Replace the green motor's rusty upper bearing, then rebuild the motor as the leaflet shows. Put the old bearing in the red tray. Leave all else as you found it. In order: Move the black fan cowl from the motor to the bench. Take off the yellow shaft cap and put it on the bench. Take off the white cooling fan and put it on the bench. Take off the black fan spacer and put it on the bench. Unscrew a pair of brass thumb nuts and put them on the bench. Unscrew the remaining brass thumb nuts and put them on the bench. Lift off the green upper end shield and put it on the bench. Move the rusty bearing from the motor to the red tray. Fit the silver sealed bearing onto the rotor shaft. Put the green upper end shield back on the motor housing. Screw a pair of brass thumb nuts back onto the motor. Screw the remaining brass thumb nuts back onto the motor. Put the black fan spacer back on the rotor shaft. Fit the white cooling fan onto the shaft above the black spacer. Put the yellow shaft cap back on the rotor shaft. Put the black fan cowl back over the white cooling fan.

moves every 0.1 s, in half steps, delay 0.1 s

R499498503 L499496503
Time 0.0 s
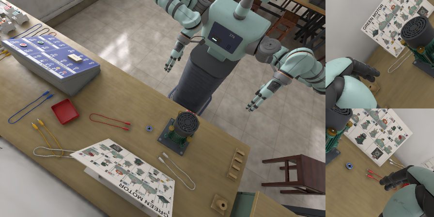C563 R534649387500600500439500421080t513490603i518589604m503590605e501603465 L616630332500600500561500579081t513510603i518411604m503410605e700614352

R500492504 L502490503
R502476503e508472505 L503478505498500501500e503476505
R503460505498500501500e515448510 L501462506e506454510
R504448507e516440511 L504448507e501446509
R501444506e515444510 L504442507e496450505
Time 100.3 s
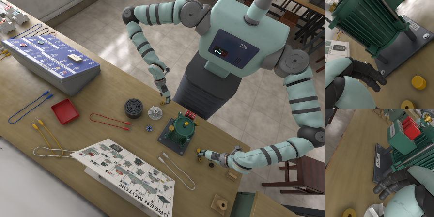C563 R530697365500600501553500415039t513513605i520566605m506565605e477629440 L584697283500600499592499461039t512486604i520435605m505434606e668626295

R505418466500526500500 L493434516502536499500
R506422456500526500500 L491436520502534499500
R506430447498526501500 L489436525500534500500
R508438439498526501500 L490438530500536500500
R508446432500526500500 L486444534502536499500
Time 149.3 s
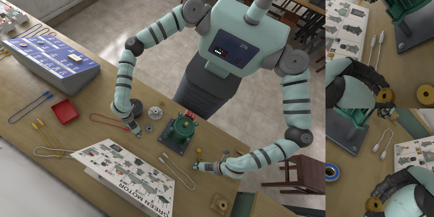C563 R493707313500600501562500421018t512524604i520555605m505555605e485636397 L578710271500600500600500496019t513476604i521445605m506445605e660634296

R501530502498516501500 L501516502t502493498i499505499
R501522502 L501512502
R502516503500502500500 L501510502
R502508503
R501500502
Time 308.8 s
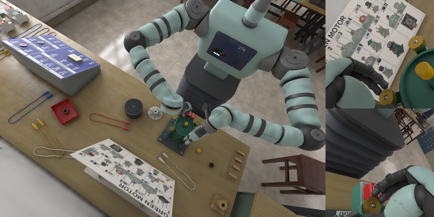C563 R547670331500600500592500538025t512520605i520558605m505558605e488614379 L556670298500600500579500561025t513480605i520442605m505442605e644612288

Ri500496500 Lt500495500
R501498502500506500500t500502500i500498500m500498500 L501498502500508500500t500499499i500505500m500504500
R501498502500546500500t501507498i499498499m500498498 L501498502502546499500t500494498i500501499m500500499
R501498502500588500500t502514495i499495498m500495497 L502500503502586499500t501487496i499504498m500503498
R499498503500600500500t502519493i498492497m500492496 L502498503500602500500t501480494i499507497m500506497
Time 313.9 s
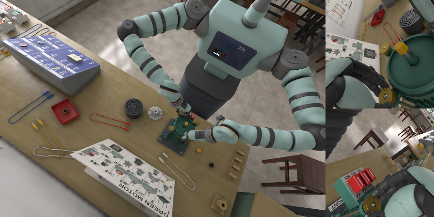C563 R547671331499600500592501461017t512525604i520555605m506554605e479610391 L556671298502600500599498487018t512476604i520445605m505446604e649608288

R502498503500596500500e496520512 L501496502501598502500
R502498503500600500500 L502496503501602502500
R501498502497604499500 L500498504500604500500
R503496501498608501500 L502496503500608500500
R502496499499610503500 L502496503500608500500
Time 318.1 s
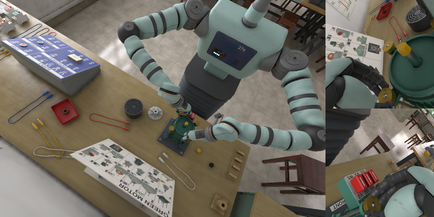C563 R547671331498600500595502470017t513525604i521555605m505554604e480611390 L556671298502600500600498497018t513475604i520445605m505445605e650612288

R502498503500594500500e491506520 L500496500501598502500
R504498502500598500500e497548511 L501496502501602502500
R503498501498604501500 L501496502501602502500
R502496499497608502500 L500496504500606500500
R502496499497608502500 L502496503499608498500t499483495
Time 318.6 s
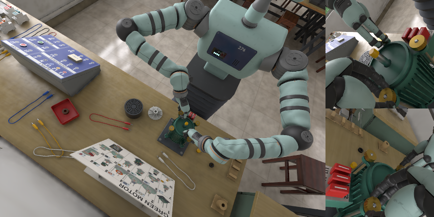C563 R547671331499600502532502405017t512525604i520555605m504554605e479613393 L555671298500600500556500417017t514475604i520445605m504447605e637619290

R502496499498608501500 L502496503499608498500
R502496499498596501500 L501496502499596498500
R502496499498552504500 L501496502497554499500
R502494499499516505500 L501496502497516499500
hold
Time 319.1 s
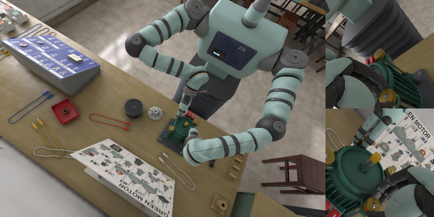C563 R547671331501600499450500413017t512524604i520555605m505554604e489616377 L555671298500600501474501403017t514476604i520446605m504447605e615618297

hold
R500496500501500502500t502512497i499495499m500496499 L504496502499502498500t499489497i499506499m501505498
R500496500501494502500t500503500i500499500m500499500 L504496502499496498500t500497500i500501500m500501500
R502496499503456501500t500499500i500501500m500501500 L501496502498454501500t500501500i500499500m500499500
R502498499503414501500t500499500i500501500m500502500 L503496501498412501500t500501500i500498500m499499500e575508469
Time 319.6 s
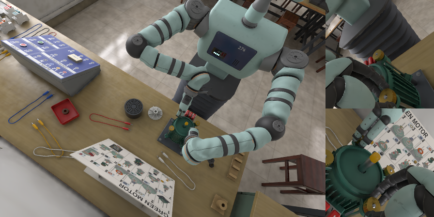C563 R547671331500600500451500413018t512524604i520555605m504554605e489616377 L555671298501600500474501403018t513477605i520445605m505446605e615617297

R501498502500394500500t500499500i500502500m500502500e447498583 L503496501500396500500t500501500i500498500m500498500
R499498503500390500500i500502500 L503498501500392500500t501502500i500498500
R498498501500392500500i500501500m500501500 L503498501501392502500
R498496501499394498500 L503496501499396503500i500500499
R498496501501398497500i500499500 L503498501498398501500m500498500
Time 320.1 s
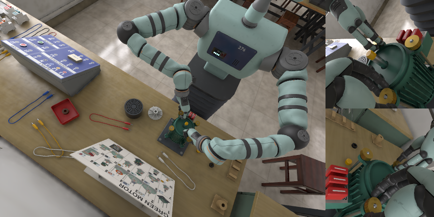C563 R547671331498600501541502409023t512522605i520557605m504557605e478613394 L555671298502600499564499423024t514479605i521443605m504444606e639618290

R498496497501402497500 L504498502499400503500t499500499i499500500
R500496496499402498500 L502496503499402503500t499500500i500500501
R502496499501400497500 L500496504501402502500
R501496502501398497500 L500496504501400502500
R501496502502394499500 L499496503498396501500
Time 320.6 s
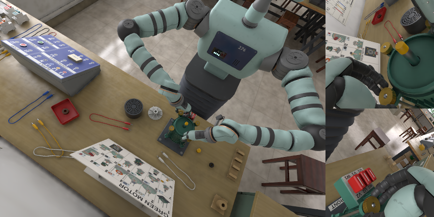C563 R547671331499600500598501481023t512522605i520557605m504557605e481611389 L556671298502600500600498508025t513480605i520442605m504442606e649610288

R503496501502414499500t500500499 L498494501497416502500
R503496501502458499500 L500494500495460503500i499499500m501500500
hold
hold
L500498504500500500500
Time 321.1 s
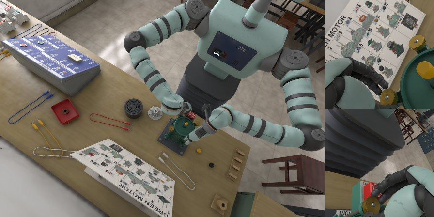C563 R547670331500600500592500538023t512522604i520557605m504557605e488614379 L556671298500600500579500561026t513480605i520442605m505442606e644611288

hold
hold
Rt500503501i500496500m501496500 Lt500494500i500505500m500505500
R502498503i500501500 L501496502500498500500t500494499i500503500m500503499
R502498503500498500500t500504500i500501500m501496500 Lt501487497i500505499m500506498
R501498502500506500500t501506498i499497499m500499499 L501496502500508500500t501482494i499507498m500507497
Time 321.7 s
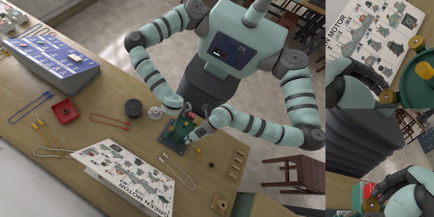C563 R547670331500600500592500538020t512522605i520556605m505555605e488614379 L556671298500600500579500561021t513478605i520444606m505445606e644611288

R501498502500546500500t502513496i499493499m500496498 L501498502500546500500t501481494i499508498m499508497
R499498503498586501500t502510497i499494499m500497498 L501498502501586497500t501481494i499509497m499509497
R500498504497598499500t502511497m500496499 L501496502502600499500
R500498504497598499500t503513496i499493498m500496498e469468549 L501496502501598502500i499510497
R500498504500596500500t503515495i499492498m499495498 L501496502501594502500
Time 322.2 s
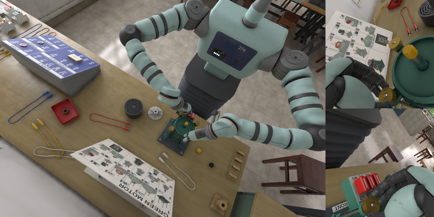C563 R547671331499600500599501487018t512524604i520555605m506554604e481613388 L556671298502600500599498512018t513475604i520445605m505446605e649609288

R502498503499594498500t504517495m499494498 L501496502501592502500
R503498505499596498500i499491497e492512521 L499496503501596502500
R505496504499598498500e499550510 L499496503501602502500
R504498502497604499500 L500496504501604502500
R504496502497608499500 L502496503502606499500
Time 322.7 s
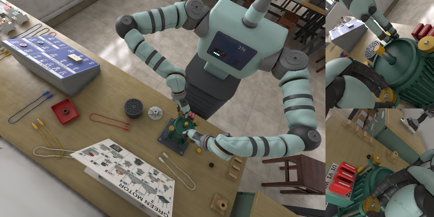C563 R547671331499600502549502413016t511525604i521555605m505553604e478611394 L555671298501600500569499428017t513475604i520445605m505446605e641616289

R505496501498610501500 L502496503500608500500
R505496501498610501500 L502496503500608500500
R506494499497590502500 L504496502499590498500
R506496499498548504500 L504496502497548499500
hold
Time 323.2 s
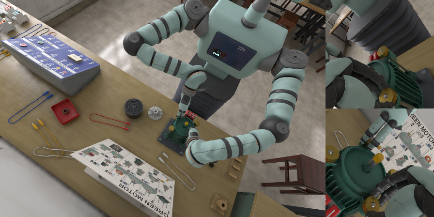C563 R547671331501600500455501411016t511524604i521554605m505553604e488616378 L555671298500600502479502402017t513475604i520445605m504447605e616617296

hold
Rt505515495i498493498m500496498 L504496502499502498500t502484495i498508498m500506498
R503496498500494500500t502506498i499497499m500498499 L504496502499494498500t501493498i499504499m500502499
R503496498500456500500t500499500i500501500m500501500 L504496502497454499500t500501500i500499500m500499500
R504496500500414500500 L504496502497412499500m500499500e575522473
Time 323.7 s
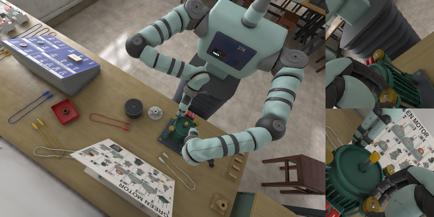C563 R547671331500600500451500413017t510524604i520555605m504553604e489616377 L555671298500600501475501403018t513476605i520445605m504447605e615617297

R504496502500396500500t500499500i501502500m500502500 L505496501500396500500t500501500i500498500m500498500
R502498503500392500500t500499500i500502500m500502500 L504496500500392500500t500501500i500497500m500497500
R501498502500392500500i500502500 L503498501500392500500t500502500m500497500
R501496502499394498500i500501500 L503498501498394501500i500499500
R498496501500398496500 L503498501498398501500
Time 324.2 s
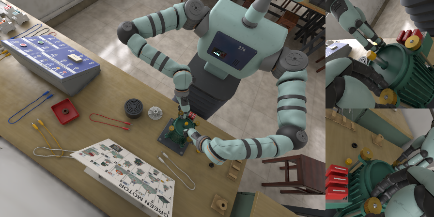C563 R547671331498600502541502409023t510521604i521557605m504557605e479614394 L555671298502600500563499423024t512479605i520442605m504443605e639620290

R496496498501402497500i500499500 L503498501499400503500
R498496497499400498500 L503498501499400503500
R502496499501398497500 L502496503501398502500
R504496502502396496500 L501496506501396502500m501499500
R504496502502392499500 L499496503497394502500
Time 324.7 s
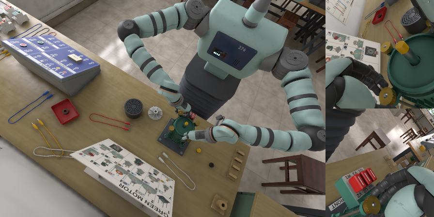C563 R547671331499600500598501483023t510521604i521557605m504557605e481612389 L556671298502600501600498509026t512480605i520442605m504442605e650613288

R503496501500420500500 L498494501495420503500
R503494501502464499500t501499500i500501500m500501500 L498494501498464504500
R502496503
hold
Rt501500500m501501500
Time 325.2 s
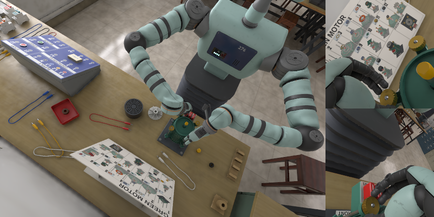C563 R547670331500600500592500538024t511520604i521558605m504557605e488615379 L555671298500600501579500561026t512480605i520442605m505441605e645614289

hold
Rt501503500i499498500m501498500 Lt500495500i500504500m500503500
Rt501505500i499496500m500496500 L501496502499498498500t501496500i500501500m500501500
R501496502498498501500 Lt501492498i499503499m500503499
Ri500499500m500500499 Lt501489497i499504499m500504499
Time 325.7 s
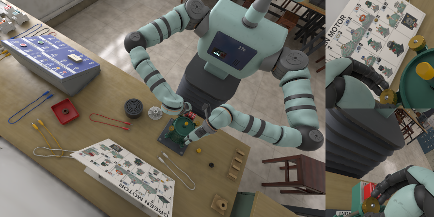C563 R547670331500600500592500539020t512522604i520556605m505555605e488615379 L556670298501600500579499561023t513478605i520444605m505443605e644614289

R501498502500510500500t501507498i500498499m500499499 L501498502500510500500t501489497m500504499
R501498502500552500500t501510497i499496499m500498499 L501498502500550500500t501489497i500505499m500504499
R499498503500590500500e460488557 L501498502502590499500
R500498504500600500500t502510497i499495499m500496499 L501498502502602499500
R500498504498600501500t503509498 L501496502501600502500
